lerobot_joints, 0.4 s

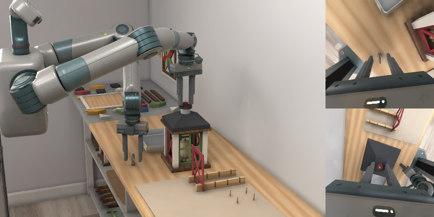R joints 114 6 -118 67 -58 79 -49, 704 -15 280, 0 0 -100, -98 -18 0, 39. L joints 106 7 -132 113 90 -48 165, 479 20 34, -1 1 -100, 90 -43 -1, 51. Torso joints 734. Base. Camera 89 -1940 918, 25 92 -31, 97 -26 -1
{"right_j1.pos": 114.1, "right_j2.pos": 6.1, "right_j3.pos": -117.9, "right_j4.pos": 66.6, "right_j5.pos": -57.7, "right_j6.pos": 78.9, "right_j7.pos": -48.9, "right_grip.pos": 30, "left_j1.pos": 105.7, "left_j2.pos": 7.1, "left_j3.pos": -132.2, "left_j4.pos": 113.5, "left_j5.pos": 90.1, "left_j6.pos": -47.7, "left_j7.pos": 165.1, "left_grip.pos": 40, "t1.pos": 733.8, "forward.pos": 0.0, "left.pos": 0.0, "turn_left.pos": 0.0}

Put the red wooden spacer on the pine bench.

{"right_j1.pos": 113.9, "right_j2.pos": 6.1, "right_j3.pos": -117.9, "right_j4.pos": 66.7, "right_j5.pos": -57.8, "right_j6.pos": 78.7, "right_j7.pos": -48.8, "right_grip.pos": 0, "left_j1.pos": 105.7, "left_j2.pos": 7.0, "left_j3.pos": -132.2, "left_j4.pos": 113.6, "left_j5.pos": 90.1, "left_j6.pos": -47.7, "left_j7.pos": 165.3, "left_grip.pos": 40, "t1.pos": 733.8, "forward.pos": -0.2, "left.pos": 0.0, "turn_left.pos": 0.0}
